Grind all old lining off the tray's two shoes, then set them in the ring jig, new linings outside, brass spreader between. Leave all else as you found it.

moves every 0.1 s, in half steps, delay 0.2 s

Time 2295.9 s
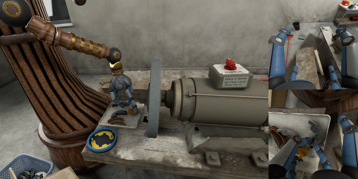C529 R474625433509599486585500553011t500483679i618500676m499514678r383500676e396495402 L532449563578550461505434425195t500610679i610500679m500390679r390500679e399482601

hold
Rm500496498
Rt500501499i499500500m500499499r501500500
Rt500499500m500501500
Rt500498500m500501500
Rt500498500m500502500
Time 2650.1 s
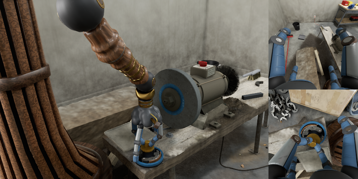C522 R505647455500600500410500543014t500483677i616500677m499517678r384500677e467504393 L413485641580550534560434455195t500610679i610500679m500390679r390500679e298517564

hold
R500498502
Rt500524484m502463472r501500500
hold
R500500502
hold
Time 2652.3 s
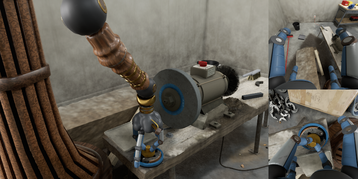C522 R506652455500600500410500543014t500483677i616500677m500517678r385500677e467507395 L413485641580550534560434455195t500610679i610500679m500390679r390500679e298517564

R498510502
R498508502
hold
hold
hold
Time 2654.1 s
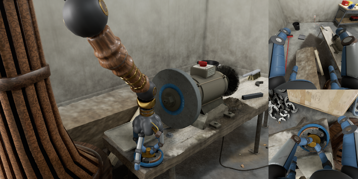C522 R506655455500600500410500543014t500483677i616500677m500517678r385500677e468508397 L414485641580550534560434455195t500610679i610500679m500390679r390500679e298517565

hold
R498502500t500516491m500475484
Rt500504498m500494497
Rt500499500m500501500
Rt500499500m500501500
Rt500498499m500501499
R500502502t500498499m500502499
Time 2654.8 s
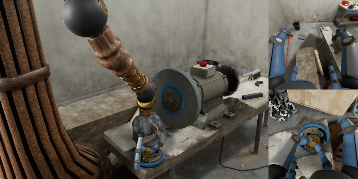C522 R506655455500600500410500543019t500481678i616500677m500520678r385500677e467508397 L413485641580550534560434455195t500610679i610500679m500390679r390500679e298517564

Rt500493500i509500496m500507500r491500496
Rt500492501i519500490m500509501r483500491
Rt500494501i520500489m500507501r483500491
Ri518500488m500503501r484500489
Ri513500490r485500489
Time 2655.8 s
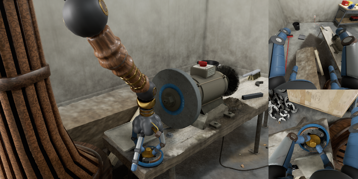C522 R506655455500600500410500543036t500472679i645500658m500528679r355500658e468508397 L413485641580550534560434455195t500610679i610500679m500390679r390500679e298517564

R498482502t500499500
R498464502t500494500m500506500
R500450498t500488500m500512500
R500440498
R498422494
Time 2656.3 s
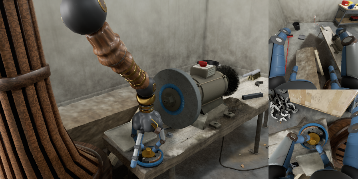C522 R506648455500600500410500544045t500467679i645500658m500532679r354500658e467504393 L413485641580550534560434455195t500610679i610500679m500390679r390500679e298517564

R497408490
R499400488e492442447
R499406490
R498444494
R500482498
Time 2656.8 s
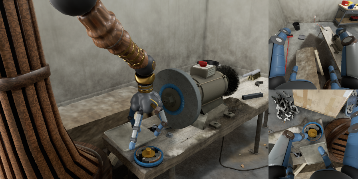C522 R505624452500600500410500543059t500460679i645500658m500540679r354500658e465491380 L413484641580550534560434455195t500610679i610500679m500390679r390500679e299517564

hold
hold
hold
hold
hold
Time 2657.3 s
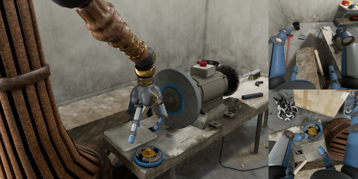C522 R506621452500600500410500543059t500460679i645500658m500540679r354500658e465490379 L413485641580550534560434455195t500610679i610500679m500390679r390500679e298517564

hold
hold
hold
hold
hold
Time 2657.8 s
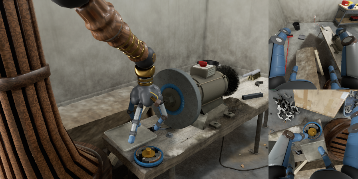C522 R506621452500600500410500543059t500460679i645500658m500540679r354500658e465490379 L413485641580550534560434455195t500610679i610500679m500390679r390500679e299517564

hold
hold
hold
hold
hold
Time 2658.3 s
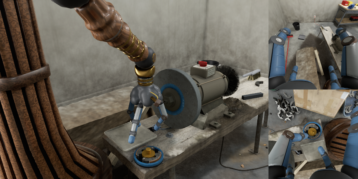C522 R506621452500600500410500543059t500460679i645500658m500540679r354500658e465490379 L413485641580550534560434455195t500610679i610500679m500390679r390500679e299517564

done
